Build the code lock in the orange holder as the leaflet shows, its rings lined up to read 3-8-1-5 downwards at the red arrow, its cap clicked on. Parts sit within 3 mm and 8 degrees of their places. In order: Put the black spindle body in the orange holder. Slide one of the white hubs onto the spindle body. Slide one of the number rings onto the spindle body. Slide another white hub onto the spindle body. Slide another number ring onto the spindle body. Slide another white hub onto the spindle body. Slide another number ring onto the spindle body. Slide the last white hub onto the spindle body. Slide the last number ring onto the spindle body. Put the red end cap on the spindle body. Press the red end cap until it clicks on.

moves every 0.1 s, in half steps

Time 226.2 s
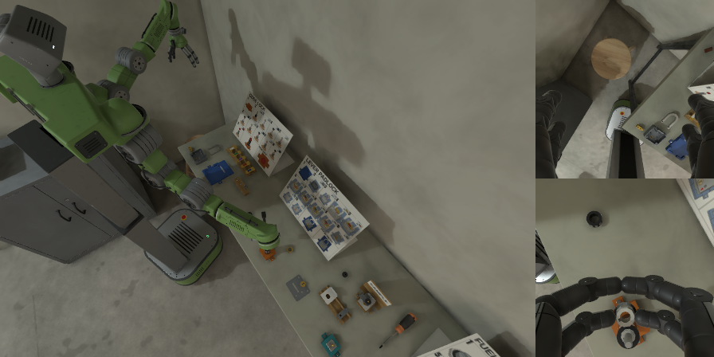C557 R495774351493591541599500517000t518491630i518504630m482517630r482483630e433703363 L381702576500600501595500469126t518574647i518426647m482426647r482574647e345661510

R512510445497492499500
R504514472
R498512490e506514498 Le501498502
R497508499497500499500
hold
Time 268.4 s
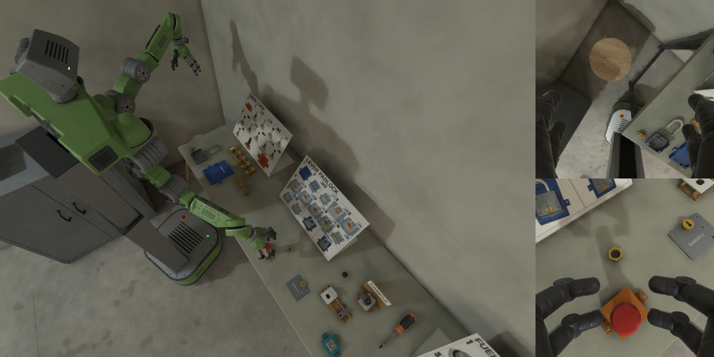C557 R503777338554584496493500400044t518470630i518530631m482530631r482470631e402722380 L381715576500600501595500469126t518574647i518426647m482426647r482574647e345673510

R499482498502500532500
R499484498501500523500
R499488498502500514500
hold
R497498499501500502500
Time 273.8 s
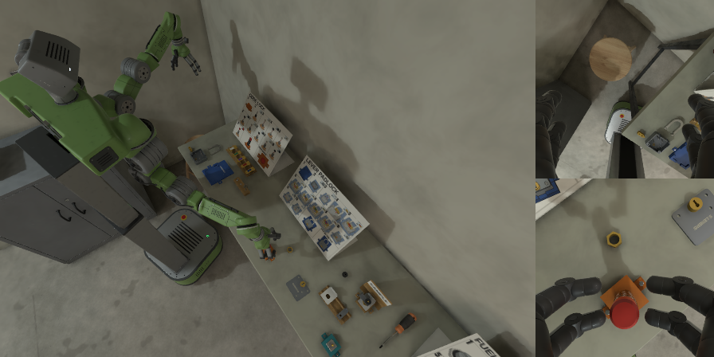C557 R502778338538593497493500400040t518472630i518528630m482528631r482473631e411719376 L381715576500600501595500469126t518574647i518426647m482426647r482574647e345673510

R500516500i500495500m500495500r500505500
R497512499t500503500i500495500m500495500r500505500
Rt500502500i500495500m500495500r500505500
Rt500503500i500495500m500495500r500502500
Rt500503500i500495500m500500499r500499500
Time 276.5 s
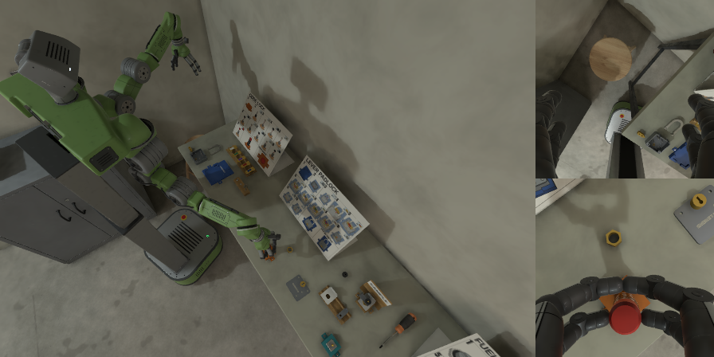C557 R502781338538593497493500400000t518492631i518505631m482523630r482478630e410720376 L381715576500600501595500469126t518574647i518426647m482426647r482574647e345673510

R499492498m500497499
Rt500502499r500503499
R498492501
hold
R497496499
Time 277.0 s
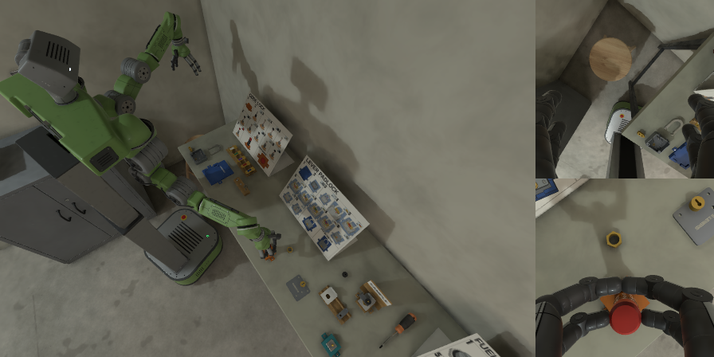C557 R503780338538592497493500400000t518491631i518504630m482522630r482478630e411719376 L381715576500600501595500469126t518574647i518426647m482426647r482574647e345673510

hold
hold
hold
hold
hold
Rt500501499i500497498
hold
hold
Ri500498499
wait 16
R497500499
R497502499
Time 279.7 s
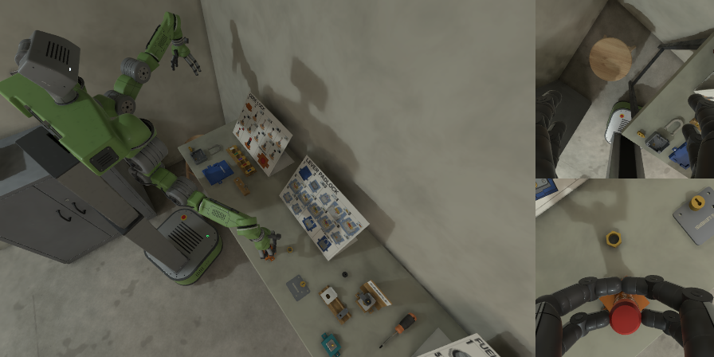C557 R502780338538593497493500400000t518491630i518504630m482522630r482478630e411719376 L381715576500600501595500469126t518574647i518426647m482426647r482574647e345673510

R497504499
R498504501
hold
hold
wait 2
Rt500496500i500504500m500499500r500501500
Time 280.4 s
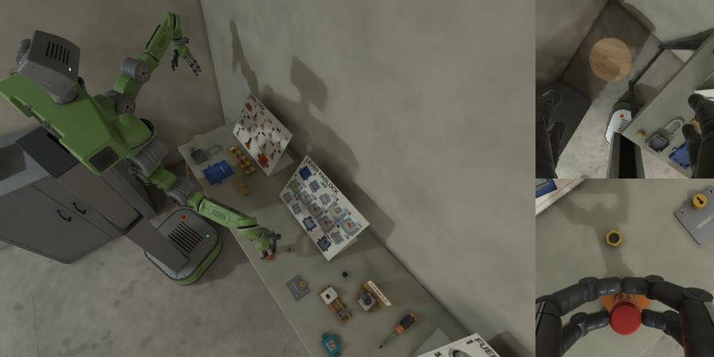C557 R503781338538592497493500400000t518491630i518504630m482522630r482478630e411720376 L381715576500600501595500469126t518574647i518426647m482426647r482574647e345673510

Rt500487502i500516501m500504500r500496500
Rt500480500i500525500m500507500r500493500
Rt500483501i500522500m500507500r500493500
hold
Rt500497500i500505500
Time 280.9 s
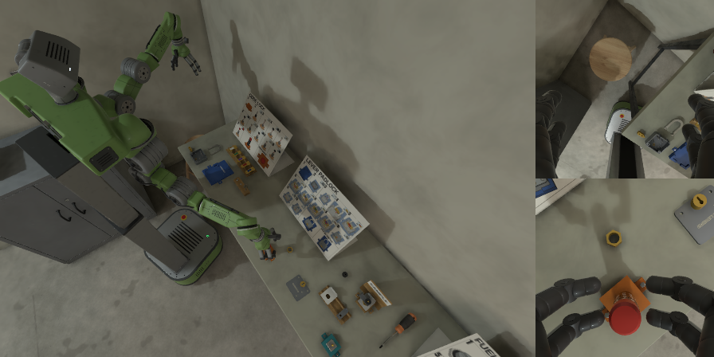C557 R503781338538593497493500400043t518470632i518529630m482529630r482471630e411720376 L381715576500600501595500469126t518574647i518426647m482426647r482574647e345673510

hold
Rt500501499
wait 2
R497490499t500498500i500502500m500502500r500498500
R497480499t500495505i500507507m500507507r500493507
R499470498t500491511i500513515m500512515r500487515
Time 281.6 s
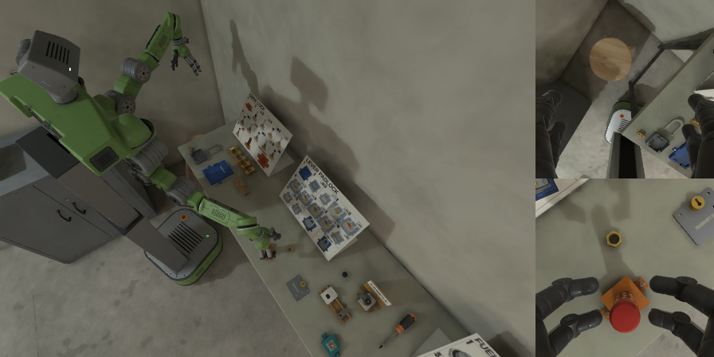C557 R503779338538592497493500400049t518468632i518532632m482533632r482467632e410719376 L381715576500600501595500469126t518574647i518426647m482426647r482574647e345673510

R501464497t500490513i500510513r500490513
R511460489500500494500i500505507m500505507r500495507
R524458479499500487500t500496504
R544456465499500483500
R561454453500500478500t500500499
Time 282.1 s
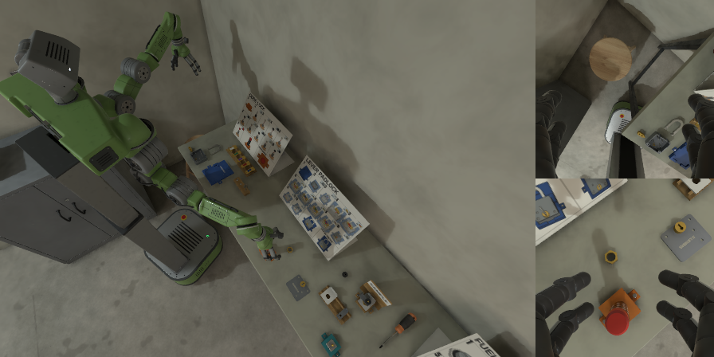C557 R508768334545589497493500400070t518457646i518543645m482543645r482457645e413716374 L381715576500600501595500469126t518574647i518426647m482426647r482574647e345673510

R566460451499500477500t500499500
R559466454498500479500
R543476467498500484500t500499500
R524482479498500490500
R507492491500500494500
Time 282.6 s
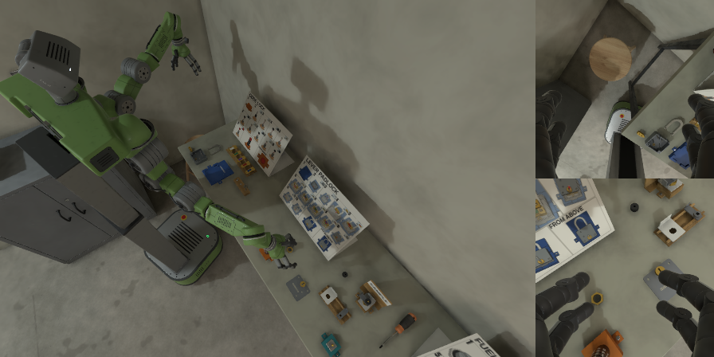C557 R523761324558582496493500400070t518457645i518543645m482543645r482457645e421715368 L381715576500600501595500469126t518574647i518426647m482426647r482574647e345673510

hold
hold
R498498501
hold
hold
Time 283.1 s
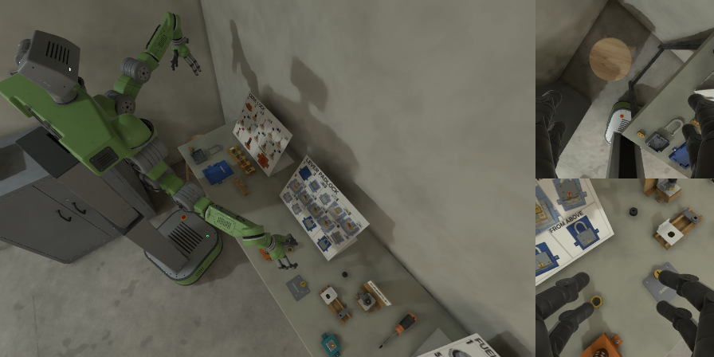C557 R523760324559581496493500400070t518457645i518543645m482543645r482457645e421715367 L381715576500600501595500469126t518574647i518426647m482426647r482574647e345673510

hold
hold
hold
hold
hold
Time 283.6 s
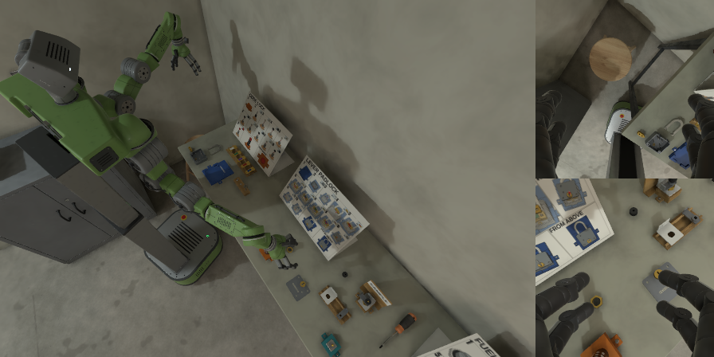C557 R523760324559581496493500400070t518457645i518543645m482543645r482457645e421715367 L381715576500600501595500469126t518574647i518426647m482426647r482574647e345673510

hold
hold
hold
hold
hold
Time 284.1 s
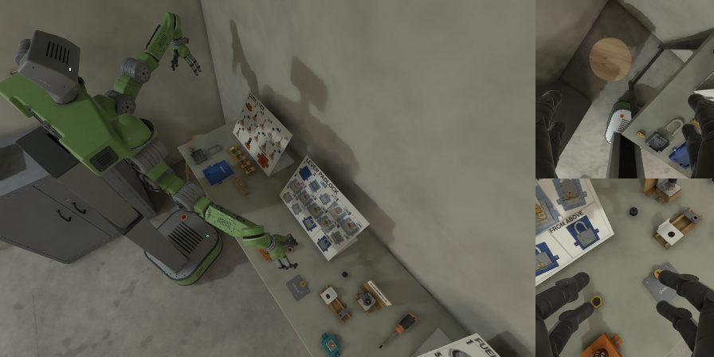C557 R523760324559581496493500400070t518457645i518543645m482543645r482457645e421715367 L381715576500600501595500469126t518574647i518426647m482426647r482574647e345673510

done
